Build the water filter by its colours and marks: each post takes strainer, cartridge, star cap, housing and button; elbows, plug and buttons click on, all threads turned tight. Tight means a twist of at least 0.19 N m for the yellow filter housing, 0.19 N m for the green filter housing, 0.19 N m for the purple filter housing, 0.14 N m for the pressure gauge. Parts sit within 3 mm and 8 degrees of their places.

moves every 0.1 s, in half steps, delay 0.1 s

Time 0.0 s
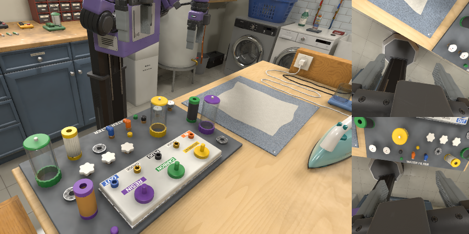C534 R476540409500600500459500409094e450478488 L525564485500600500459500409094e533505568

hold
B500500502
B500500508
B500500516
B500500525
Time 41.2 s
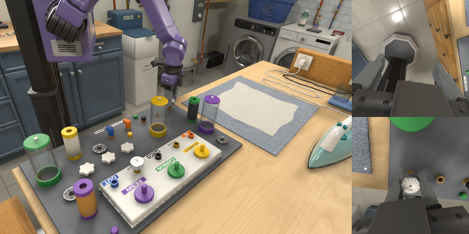C534 R504610445500600500459500409035e454490463 L484564514500600500523500403094e440505585

R522368455
R542382420e476482473
R554410390
R557440366
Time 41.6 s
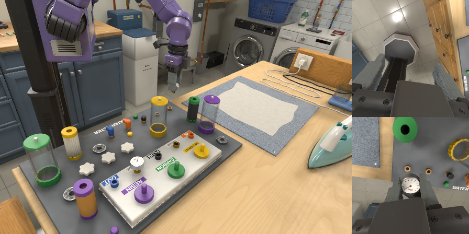C534 R508589439501600500459501409035e445484461 L484564514500600500523500403094e440505585

R551462350
R530470341
R509476337
R486484341
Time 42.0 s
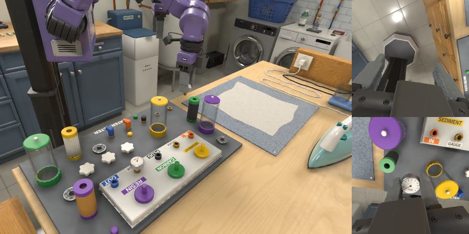C534 R516581415500600501459501409035e450486448 L484564514500600500523500403094e440505585

R473502348
R468540373
R473576401
R482600436
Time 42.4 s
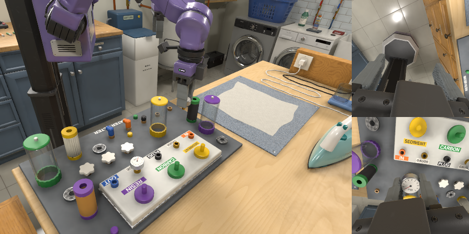C534 R513580390500600501459501409035e451490434 L484564514500600500523500403094e440505585

R489604465
R496586486
R498560496
R498532500
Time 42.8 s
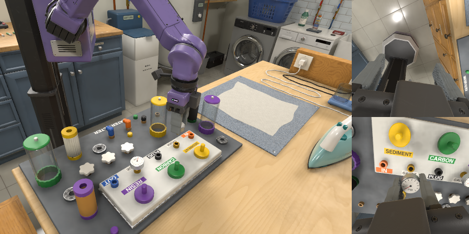C534 R511597382500600500459500409035e456497426 L484564514500600500523500403094e440505585

hold
hold
hold
hold
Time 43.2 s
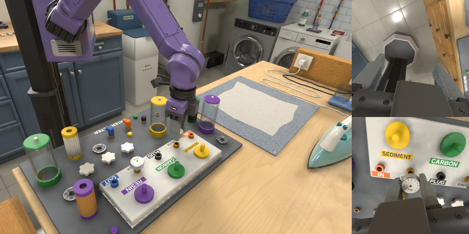C534 R511601382500600500459500409035e457498426 L484564514500600500523500403094e440505585

hold
R500506502
R500512502
R500520502
R500524500
R500522500
